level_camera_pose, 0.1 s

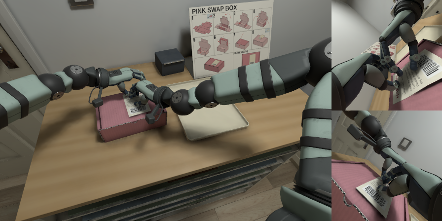R -108 399 399, -56 80 22, -48 -53 70, 17, tips 13 24 104, 17 53 106, 3 54 105, -10 54 102. L -103 395 451, 43 87 24, -75 49 -43, 50, tips 13 -8 104, 18 -71 105, 3 -71 105, -11 -71 102. Base. Head -14 49. Camera 497, 0 75 66, 100 0 0
R473600350444580522452447570017t500500500i500500500m500500500r500500500 L474599363543587524425549457050t500500500i500500500m500500500r500500500 B500500500 E500500

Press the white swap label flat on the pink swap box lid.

R474602348444580522452447570017m500499500r500500499 L474600363543587524425549456055t500504500m499500500
